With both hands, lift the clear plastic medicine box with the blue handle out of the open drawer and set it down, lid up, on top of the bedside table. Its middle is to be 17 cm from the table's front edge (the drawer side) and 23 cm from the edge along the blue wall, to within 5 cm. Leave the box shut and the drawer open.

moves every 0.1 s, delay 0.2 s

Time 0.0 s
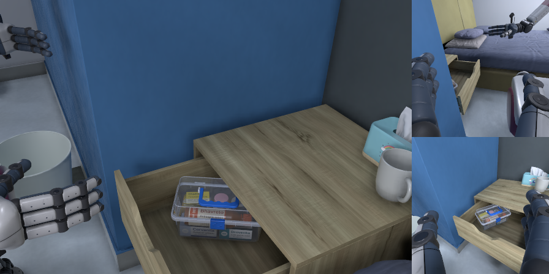C533 R443594364549511587587498451126t500425645i523574647m500574647r477574647e375529277 L385587474563507423423510437126t500576645i523426647m500426647r477426647e342508544

hold
R500503500 L500503500e496504502
R499509499500500501500e498507502 L499509500500500501500e489512505
R498517499e497512503 L498517500499500501500e485520508
R498523500499500501500e499517505 L498523499499500501500e486527509
R499527500499500501500e500520506 L499528499e490532508
R499526500e501520506 L500526500500500501500e493530508
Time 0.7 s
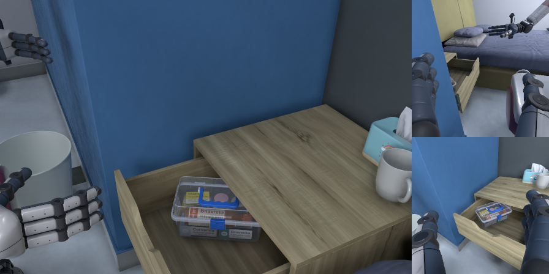C533 R442601364549512587587500451126t500425645i523574647m500574647r477574647e375534278 L384594473563507423422508437126t500576645i523426647m500426647r477426647e337516547

R500524499e503518506 L500523500e495527508
R500522500500500500500e503517505 L500521500e496525508
R500520500e503516505 L499521500e496525507
R500519500e503515505 L500520500e497524507
R500519500e504515505 L500518500e497523507
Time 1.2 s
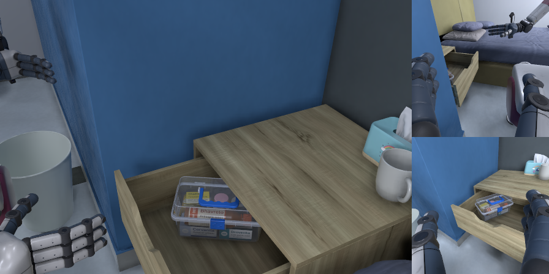C533 R441614364548513587587500451126t500425645i523574647m500574647r477574647e376543282 L384607473563508423422507438126t500576645i523426647m500426647r477426647e335531551

R501519500e504516505 L500519500e497523507
R501520500e504517506 L501520501e497524506
R501519501501500499500e504517506 L501519501500500499500e497524505
R502517501e504517506 L501517501e496522505
R502513501501500499500e503513504 L502513501500500498500e494518505
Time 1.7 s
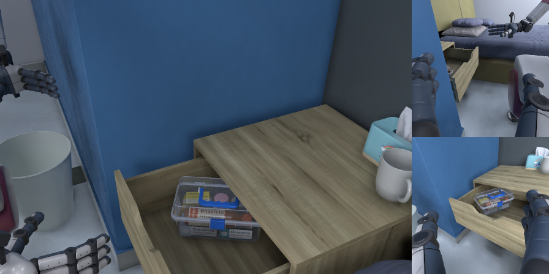C533 R442625364548513587587500451126t500425645i523574647m500574647r477574647e378552284 L384618473563508423422508438126t500576645i523426647m500426647r477426647e333543554

R502506501501500498500 L502506501501500498500e494511503
R502501501 L502501501e496503501
hold
hold
hold
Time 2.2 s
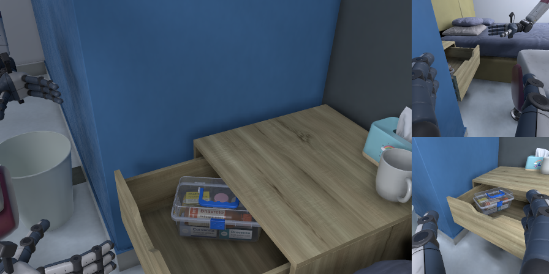C533 R443628364548510587587498451126t500425645i523574647m500574647r477574647e379556286 L385621474563507423422510438126t500576645i523426647m500426647r477426647e331548556

hold
R503499499499499502500t500508500i500492500m500492500r500492500 L501500497501501499500
R508498499497496505500t500512500i500488500m500488500r500488500 L503499494503502497500t500499500
R513497501495493509500i500489500m500489500r500489500 L506499490506503496500t500496502i500502501m500502501r500502501
R518496503493492511500t500509499i500490499m500490499r500490499 L508498486509503494500t500497500i500503500m500503500r500503500
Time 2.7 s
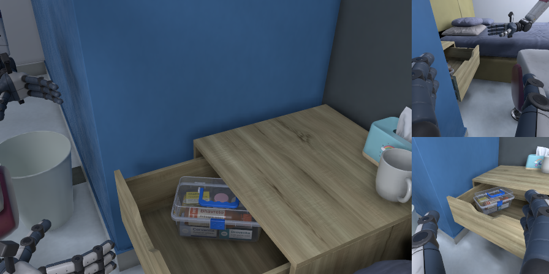C533 R444627364546514588589500454118t500431646i523566647m500566647r477566647e383554284 L385621473562507422422513439126t500576645i523426647m500426647r477426647e331548556

R522496505491490514500t500507499i500489499m500489499r500489499 L511497482512504492500t500493502i500504501m500504501r500504501
R524496508489489517500t500506500i500489500m500489500r500489500 L513497479514505490500t500499499i500502499m500502499r500502499
R525498514488490518500t500506500i500488500m500488500r500488500 L515497476515505488500t500497501i500502500m500502500r500502500
R525500518487491518500t500507500i500494500m500494500r500494500 L517497475516505487500t500489503i500506502m500506502r500506502
R524503523487493518500t500508500i500495500m500495500r500495500 L519497474517504486500t500499500i500501500m500501500r500501500
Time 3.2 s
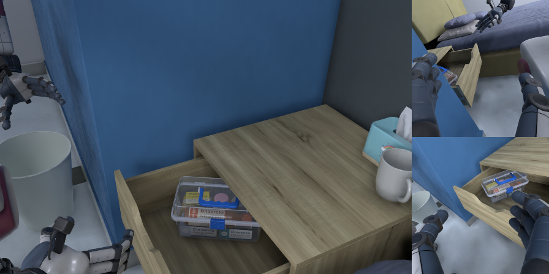C533 R455626368523539589593519468091t500441645i523550647m500550647r477550647e414538281 L392619463558515420422538451123t500571646i523430647m500430647r477430647e334550555

R522505526487495517500t500509500i500496500m500496500r500496500 L519497474517502486500t500494502i500504501m500504501r500504501
R519505524489498513500t500510500i500496500m500496500r500496500 L516498479514500488500t500504498i500500499m500500499r500500499
R515505519491501509500t500504500i500496500m500496500r500496500 L514499485511499491500t500501498i500502499m500502499r500502499
R513505517492502508500t500501500i500498500m500498500r500498500 L513499486509498492500e483523488
R512505516493502507500t500502500 L511499486508498492500t500498500e470529481
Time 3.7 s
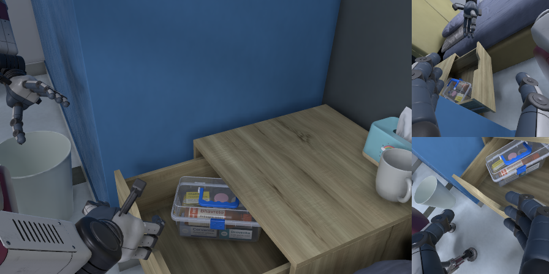C533 R466629380503560580588537469074t500452645i523544647m500544647r477544647e438533290 L401618451560523423432566467115t500567647i523434647m500434647r477434647e334559552

R511506515494504505500t500500499 L510500488507498493500t500501499e461532474
R509506514495505504500t500510499i500495500m500495500r500495500 L510501492507497494500t500497500i500501500m500501500r500501500e461531471
R509506514495505504500t500503500i500501500m500501500r500501500 L511501494507495494500t500486502i500508502m500508502r500508502e465529470
R509506514495505504500t500502500i500501500m500501500r500501500 L511501494506495494500t500498499i500502500m500502500r500502500
R511507517494508504500 L513501491507494493500t500495500i500503500m500503500r500503500
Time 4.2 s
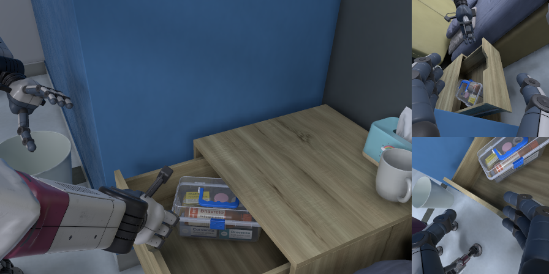C533 R471632388501568573582542460066t500457645i523541647m500541647r477541647e449533297 L407618445566525429443578475109t500564646i523437647m500437647r477437647e317575539

R515512524493515504500 L520502487511491491500t500505498i500498499m500498499r500498499
R519516530492522503500 L526504486514487490500t500500499i500502499m500502499r500502499
R519517531493527502500e538503547 L528504488515484491500t500499500i500501500m500501500r500501500
R517517530494529500500e532511547 L528504488515483492500t500499500i500500499m500500499r500500499
R515517529496530498500e524521543 L528504489515483493500t500497500i500501500m500501500r500501500
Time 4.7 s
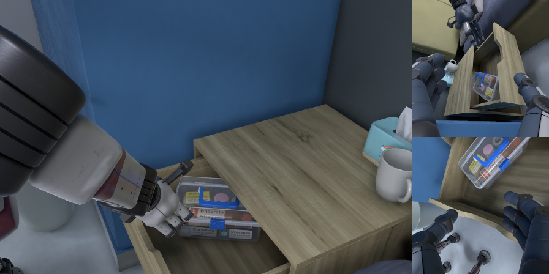C533 R480639401517577561562540432069t500456645i523543647m500543647r477543647e466532315 L418619439581526448460590483104t500561645i523440647m500440647r477440647e302594507

R511517527498531496500e518528541 L527504489514483494500t500489501i500506501m500506501r500506501
R507516524500530494500 L525504490512484494500t500497499i500505500m500505500r500505500e501507422
R504514520501527493500 L523503491511485495500t500497500i500503500m500503500r500503500e505502430
R501511516501523493500 L519502493509488497500t500504499i500500499m500500499r500500499e507498440
R500508513501518494500 L515502494507490498500t500500501i500501500m500501500r500501500e507495451
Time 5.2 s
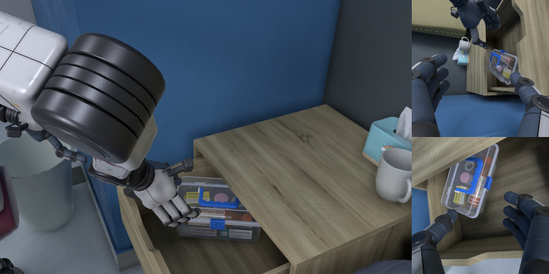C533 R486647414551576541521535409069t500456645i523543647m500543647r477543647e475546337 L432622435595526480473596496093t500556646i523445647m500445647r477445647e300601466

R499506509501513495500 L510501496505493498500t500490500i500506500m500506500r500506500
R499504505501508497500 L506501497504496499500t500499500i500501500m500501500r500501500
R499502502 Lt500491499i500505500m500505500r500505500
Lt500504499i500498500m500498500r500498500
Lt500503499
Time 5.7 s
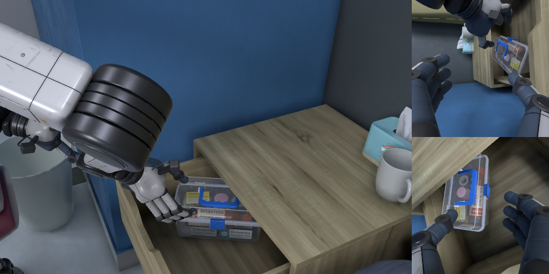C533 R486650418563571530504536407069t500456645i523543647m500543647r477543647e475556346 L437623433597525493476597502088t500553646i523447647m500447647r477447647e303599449

hold
R501502500
R503506502
R507512505
R512520507
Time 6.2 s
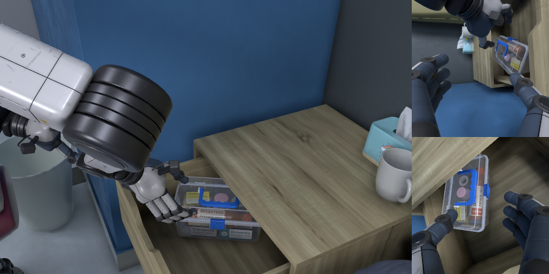C533 R487651418563571530504536407069t500456645i523543647m500543647r477543647e475556347 L437623433597525493475597502092t500555645i523446647m500446647r477446647e303599449

R516526510
R518528511501501500500
R518526511
R518520510
R516515509
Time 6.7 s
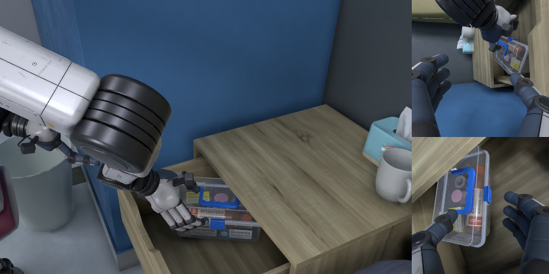C533 R495664423563571530503537407069t500456645i523543647m500543647r477543647e473563354 L437623433597525493475597502092t500555645i523446647m500446647r477446647e303599449

R512512506
R507510504
R503507501
R499504499i500499500m500499500r500499500
R493501496499500503500
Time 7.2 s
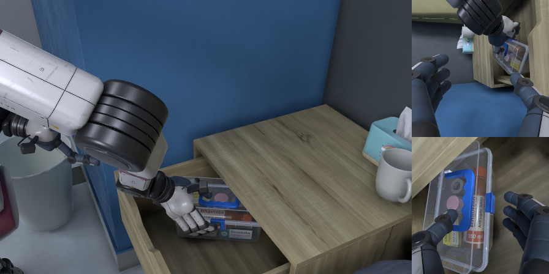C533 R501670426563571530503537407069t500456645i523543647m500543647r477543647e472567359 L437623433597525493475597502092t500555645i523446647m500446647r477446647e303599449

R490499494497500506500t500501500
R491497495494500510500t500507500i500497500m500497500r500497500
R491497497493500514500t500512499i500494500m500494500r500494500
R490495497492500516500t500517498i500492500m500492500r500492500
R489495496492500517500t500512499i500495500m500495500r500495500
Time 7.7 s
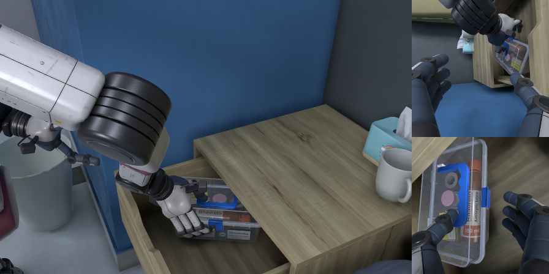C533 R496670424553581525498531405064t500459645i523540647m500540647r477540647e475561359 L437623433597525493476597502092t500555645i523446647m500446647r477446647e303599449

R487496496491499517500t500510498i500496499m500496499r500496499
R485497496491499517500t500503500i500500499m500500499r500500499
R485497495491500517500t500498501i500498500m500498500r500498500
R486497495491501517500t500499501i500500501m500500501r500500501
R488496497491500517500t500505500i500498501m500498501r500497501
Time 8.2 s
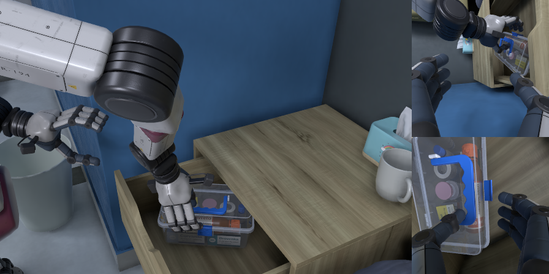C533 R489667422526596512492515401050t500467644i523535646m500535646r477535646e479548366 L437623433597525493476597502092t500555645i523446647m500446647r477446647e303599449

R490497498492500515500t500512498i500495500m500495500r500495500
R493497498495500511500t500518496i500492499m500492499r500492499
R494497498497500507500t500498501i500498500m500498500r500498500
R496498498498500505500
R498497499498500504500t500494502i500498500m500498500r500498500
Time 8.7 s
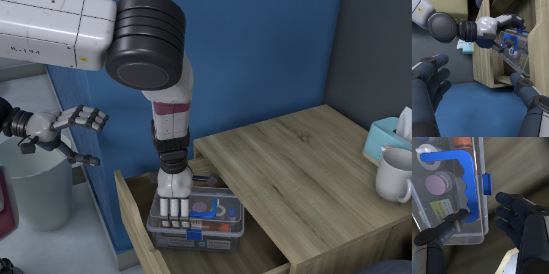C533 R484666420503600502490502401034t500477643i523529646m500529646r477529646e480543372 L437623433597525493475597502092t500555645i523446647m500446647r477446647e303599449

R499494500t500497501i500497500m500497500
R501489501t500504500i500495500m500495500r500495500
R505485501t500505500i500495500m500495500r500495500
R510484503i500495500m500495500
R515485506t500503499i500498500m500498500r500499500
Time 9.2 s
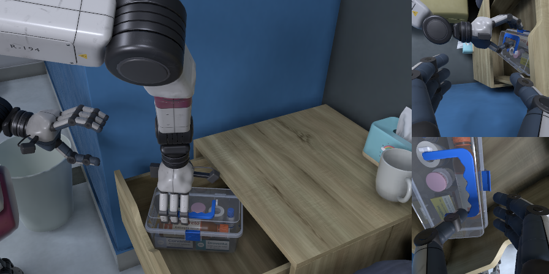C533 R484661420500600500490500400035t500473645i523526646m500526646r477525646e481540371 L437623433597524493476597502092t500555645i523446647m500446647r477446647e303599449

R517488507t500501500i500499500m500499500r500499500
R515491506t500504499i500498500m500498500r500498500
R510494505t500500501i500499500m500499500r500499500
R505497502t500504500i500498500m500498500r500498500
Rt500499500i500500501m500500501r500500501
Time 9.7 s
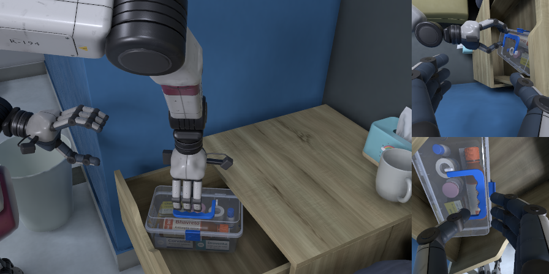C533 R491655423499600500490500400028t500477644i523522646m500522646r477523646e481537371 L437623433597525493476597502092t500555645i523446647m500446647r477446647e303599449

Rt500499500i500501500m500501500
Ri500501500m500501500
R500502499
R501506498r500500499
R501512497
R502517497500499500500
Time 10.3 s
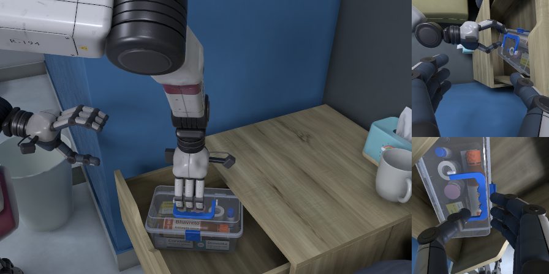C533 R492656423499600500490500400029t500476645i523523647m500523647r477523647e481538371 L437623433597525493476597502092t500555645i523446647m500446647r477446647e303599449

R502520497
R501519498
R500515499
R500510500
R500507500
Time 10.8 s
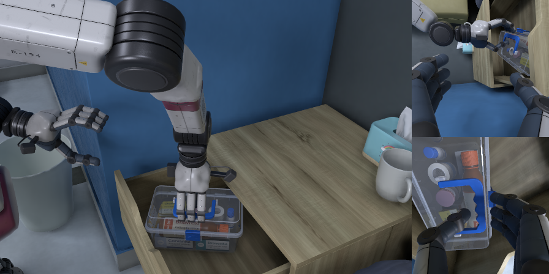C533 R492665421499600500491500400029t500476645i523523647m500523647r477523646e480545373 L437623433597525493475597502092t500555645i523446647m500446647r477446647e303599449

hold
Rt500501501i500497500m500497500r500498500
Rt500503501i500495500m500495500r500496500 L501500500
hold
Rt500503501i500495500m500495500r500496500
Rt500504500i500495500m500495500r500496500
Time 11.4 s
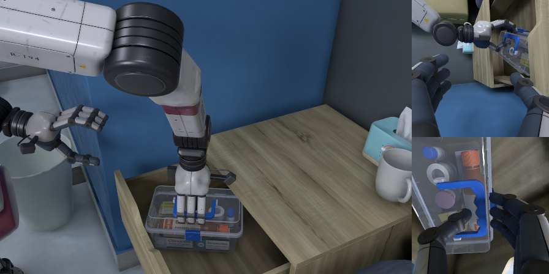C533 R492666422500600501491501400024t500478644i523520647m500520647r477520646e480546373 L437623433597525493476597502092t500555645i523446647m500446647r477446647e303599449

Rt500504500i500495500m500495500r500496500
Rt500505500i500498500m500499500r500496500
Ri500500499r500501500
Rr500501500
Rt500505500
Rt500505500
Rt500505500i500501500
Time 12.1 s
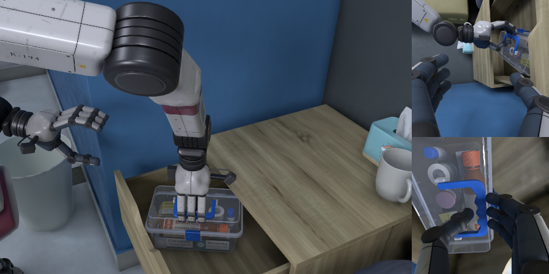C533 R492666422500600501491501400016t500483645i523517646m500517647r477518647e480546373 L437623433597525493476597502092t500555645i523446647m500446647r477446647e303599449

Rt500505500
Rt500505500
Rt500506500
hold
Rt500506499
Rt500502499
Rt500504499i500499500m500497499r500498500
Rt500507497i500497499m500495498r500496499
Rt500509497i500496499m500494498r500495499
R499499498
R499492498t500508497
R500487500
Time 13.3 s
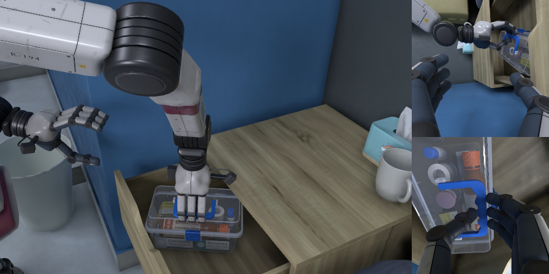C533 R492666422500600500491500400011t500487645i523516646m500516647r477517647e480546373 L437623433597525493475597502092t500555645i523446647m500446647r477446647e303599449

R501485502i500497499
R501488503i500497499m500495498
R500490503t500504499m500496499
R499493502t500499500i500501500m500499499r500500499
R500496501t500489502i500505501m500505501r500505500
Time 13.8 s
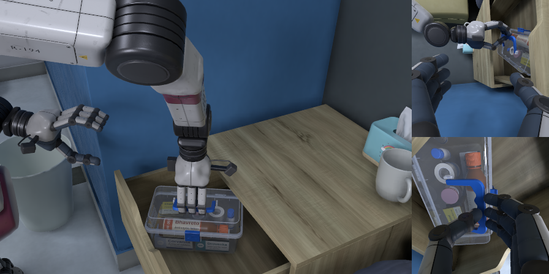C533 R492659422500600500491500400001t500494642i523514645m500513645r477514646e481541372 L437623433597524493476597502092t500555645i523446647m500446647r477446647e303599449

Rt500482503i500509501m500511501r500509501
Rt500483502i500508501r500509501
Rm500507501
hold
hold
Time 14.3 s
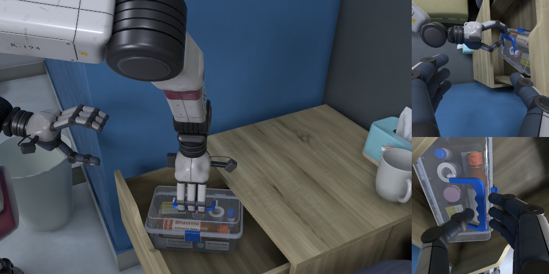C533 R492658423500600500491500400025t500478644i523522646m500522646r477522646e481540372 L437623433597525493476597502092t500555645i523446647m500446647r477446647e303599449

R499504499
R499508497
R500512497
R500513499t500501500i500498500m500497500r500498500
R499511501t500504500i500495500m500495500r500495500
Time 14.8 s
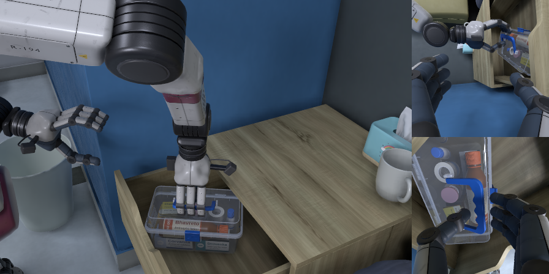C533 R492661422499600500491500400029t500476644i523523646m500523647r477523646e481542372 L437623433597525493475597502092t500555645i523446647m500446647r477446647e303599449

R500508502m500495500
R501504505i500495500m500495500r500495500
R501500508t500504501i500495500m500496500r500495500
R500495511
R501491514t500504500i500498500m500498500
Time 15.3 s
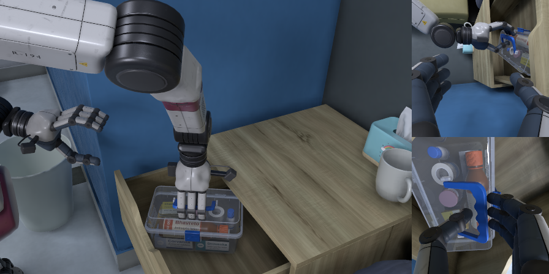C533 R493664424499600500491500400019t500480645i523517646m500517647r477517646e480545374 L437623433597525493476597502092t500555645i523446647m500446647r477446647e303599449

R502490518t500504498i500498499m500497499r500498499
R502490519t500502500i500499500m500499500r500499500
R501493514t500504498i500498499m500498499r500498499
R500497506t500508498i500496499m500496499r500496499
Rt500500501i500501500m500501500r500500501
